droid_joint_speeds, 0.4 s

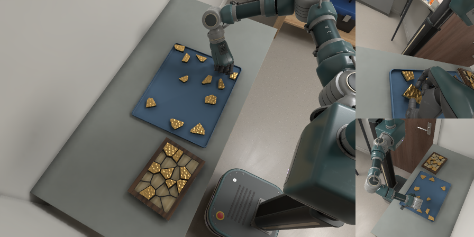R joints 90 65 -113 84 122 -90 -130, 414 -344 881, -1 0 -100, -80 60 0, 14, tips 17 26 107, 17 66 108, 7 44 67, -10 41 60, -21 40 54. Torso joints 711. Base. Camera 299 309 1759, 19 -38 -91, -89 -45 0

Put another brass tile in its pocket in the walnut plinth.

[0.13, 0.05, 0.03, 0.35, 0.23, 0.53, 1.02, 1.00, 0.000, 0.007, -0.004, 0.002, -0.008, -0.003, 0.000, 0.000, -0.004, -0.002, 0.002, -0.004, -0.001, 0.003, -0.005, 0.000, 0.000, 0.000, 0.000]
